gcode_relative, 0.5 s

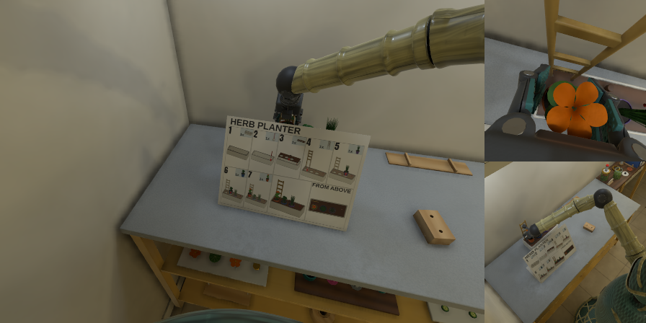R 904 22 176, 53 -2 -85, -4 -100 0, 58. Base. Head 13 43. Camera 131 18 666, 71 16 -69, 22 -97 0

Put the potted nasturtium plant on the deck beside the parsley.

G91 G1 X-0.6 Y0.9 Z-30.8 A-0.1 B0.4 C0.7 S49.7
